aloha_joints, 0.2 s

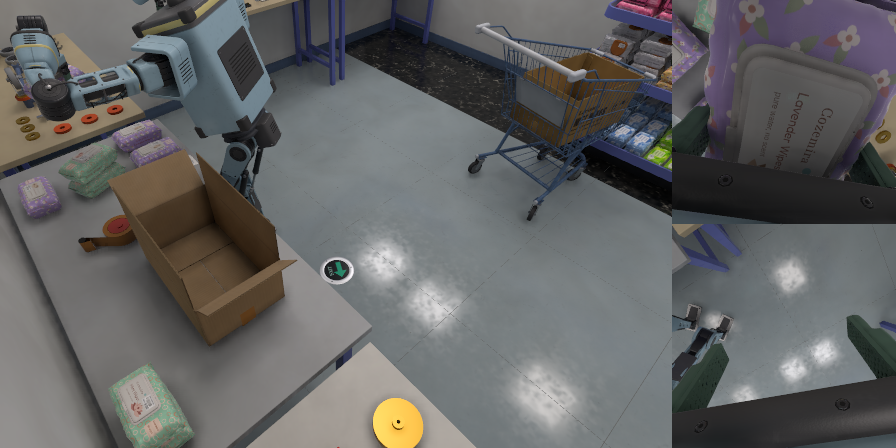R joints 103 69 -55 123 96 -109 16, 397 -340 393, 20 1 -98, 59 -80 12, 110. L joints 108 60 -67 114 92 -106 -32, 449 310 372, 16 1 -99, 98 10 16, 98. Torso joints 471. Base. Camera -858 1409 1098, 16 -66 -73, -97 -23 -1
[1.884, 1.046, -1.171, 1.982, 1.599, -1.846, -0.552, 0.89, 1.797, 1.206, -0.966, 2.144, 1.673, -1.903, 0.279, 1.00, 0.471, 0.000, 0.000, 0.000]

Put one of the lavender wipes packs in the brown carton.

[1.944, 1.011, -1.203, 2.007, 1.638, -1.840, -0.577, 0.85, 1.797, 1.203, -0.967, 2.146, 1.673, -1.903, 0.283, 1.00, 0.471, 0.000, 0.000, 0.000]
